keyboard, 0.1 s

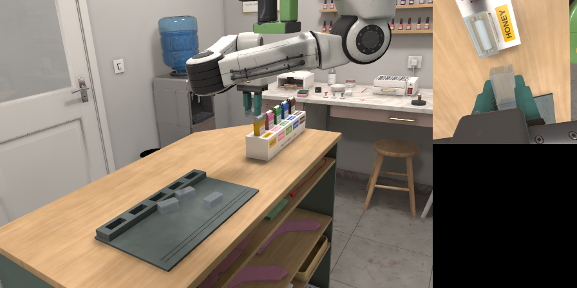R 105 337 1209, 0 100 0, 78 0 -62, 28. Base. Camera 531, -2 35 94, 100 6 0

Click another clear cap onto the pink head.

> d11 r4 w20 q1 x28
